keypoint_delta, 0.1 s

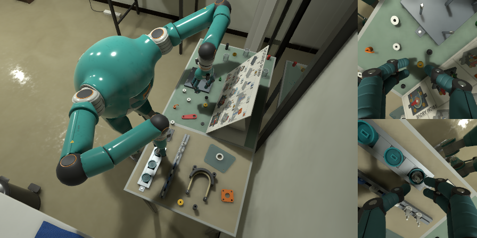R -90 896 379, -8 100 4, -38 -7 92, 23, tips 0 -21 145, 12 20 146, -12 18 146. L 114 853 686, 0 100 0, 94 0 35, 26, tips 0 21 145, 12 -22 146, -12 -22 146. Base. Camera 965, 0 86 51, 100 0 0

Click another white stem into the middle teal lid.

R523474510498500504502500496t500501500i500500500m500501500 L500500500505500502496500499t500503501i500500501m500499501 B500500500
